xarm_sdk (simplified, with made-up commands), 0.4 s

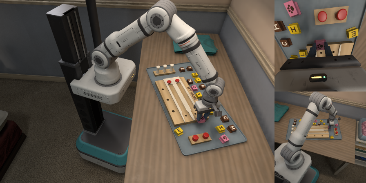R 631 -64 64, 0 0 -100, -83 -56 0, 27. Base. Camera 512 -708 826, -25 66 -71, 93 36 1
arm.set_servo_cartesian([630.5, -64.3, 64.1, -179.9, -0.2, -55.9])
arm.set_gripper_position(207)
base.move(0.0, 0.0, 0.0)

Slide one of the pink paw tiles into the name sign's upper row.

arm.set_servo_cartesian([627.6, -59.8, 56.2, -179.9, -0.2, -56.0])
arm.set_gripper_position(131)
base.move(0.2, 0.0, 0.0)
